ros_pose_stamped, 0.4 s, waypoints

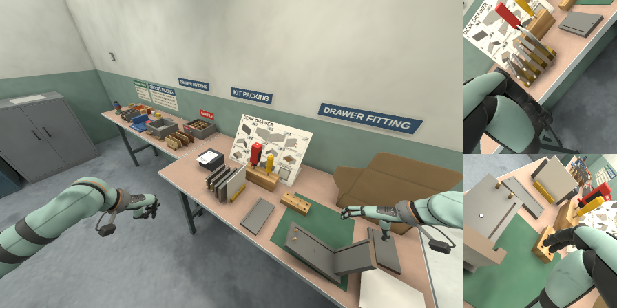R 402 -413 142, 0 1 -100, 63 77 1, 81, tips 13 -16 100, 18 95 101, 3 96 102. L 406 272 168, 0 0 -100, -77 64 0, 0, tips 18 -37 67, 14 -40 105, 5 -37 63. Base. Camera 124 3 630, 81 3 -59, 3 -100 0
right_pose: {position: {x: 0.4023, y: -0.4126, z: 0.1424}, orientation: {x: -0.337, y: -0.941, z: -0.004, w: 0.000}}
right_gripper: {position: 0.0806}
right_thumb: {thumb_x: 0.0127, thumb_y: -0.0163, thumb_z: 0.1003}
right_index: {index_x: 0.0176, index_y: 0.0946, index_z: 0.1009}
right_middle: {middle_x: 0.0032, middle_y: 0.0958, middle_z: 0.1018}
left_pose: {position: {x: 0.4059, y: 0.2718, z: 0.1681}, orientation: {x: 0.424, y: -0.906, z: 0.000, w: 0.001}}
left_gripper: {position: 0.0000}
left_thumb: {thumb_x: 0.0177, thumb_y: -0.0370, thumb_z: 0.0674}
left_index: {index_x: 0.0144, index_y: -0.0402, index_z: 0.1046}
left_middle: {middle_x: 0.0051, middle_y: -0.0368, middle_z: 0.0628}
base: {forward: 0.0000, left: 0.0000, turn_left: 0.000}

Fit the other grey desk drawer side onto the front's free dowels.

right_pose: {position: {x: 0.3958, y: -0.5507, z: 0.0527}, orientation: {x: -0.257, y: -0.966, z: 0.000, w: -0.001}}
right_thumb: {thumb_x: 0.0126, thumb_y: -0.0170, thumb_z: 0.0999}
right_index: {index_x: 0.0175, index_y: 0.0944, index_z: 0.1013}
right_middle: {middle_x: 0.0033, middle_y: 0.0961, middle_z: 0.1016}
left_pose: {position: {x: 0.4060, y: 0.2714, z: 0.1682}, orientation: {x: 0.424, y: -0.905, z: 0.000, w: 0.001}}
left_thumb: {thumb_x: 0.0177, thumb_y: -0.0371, thumb_z: 0.0672}
left_index: {index_x: 0.0142, index_y: -0.0397, index_z: 0.1039}
left_middle: {middle_x: 0.0056, middle_y: -0.0363, middle_z: 0.0630}
